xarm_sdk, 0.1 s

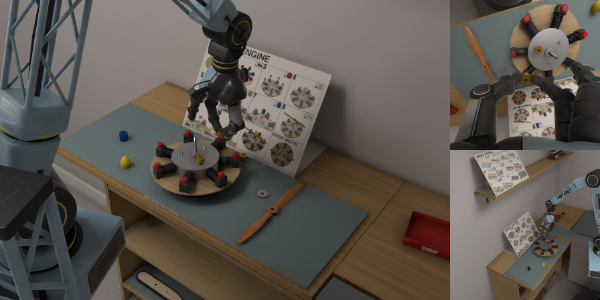R 532 -215 1105, 5 4 -100, 60 80 6, 17, tips 0 -20 176, 30 95 176, 0 20 178, -30 96 176. Base. Camera -526 -553 1844, 77 24 -59, 31 -95 1
arm.set_servo_cartesian([531.7, -215.5, 1104.7, 176.4, 0.6, 143.3])
arm.set_gripper_position(93)
arm.move_thumb(0.0, -19.5, 175.7)
arm.move_index(30.3, 94.8, 175.9)
arm.move_middle(0.0, 20.4, 177.9)
arm.move_ring(-30.3, 95.6, 176.2)
base.move(0.0, 0.0, 0.0)

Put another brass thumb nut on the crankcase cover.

arm.set_servo_cartesian([539.5, -154.1, 1125.1, 176.1, 0.3, 145.5])
arm.set_gripper_position(12)
arm.move_thumb(0.0, -8.6, 171.6)
arm.move_index(30.3, 94.9, 175.8)
arm.move_middle(0.0, 2.9, 171.3)
arm.move_ring(-30.3, 95.2, 176.3)
base.move(-0.1, 0.0, 0.0)
